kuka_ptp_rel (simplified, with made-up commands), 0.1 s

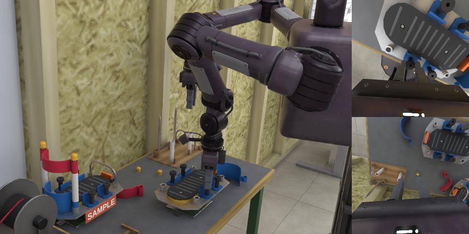R joints 119 56 -122 108 -77 12 140, 467 -270 279, 0 0 -100, 0 100 0, 31. L joints 104 -11 -132 104 -44 4 -152, 335 -34 106, 0 0 -100, 13 -99 0, 22. Torso joints 780. Base. Camera 114 1161 760, 26 -90 -34, -96 -29 5

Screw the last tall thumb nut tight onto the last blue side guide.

L: GRIP(36.8)
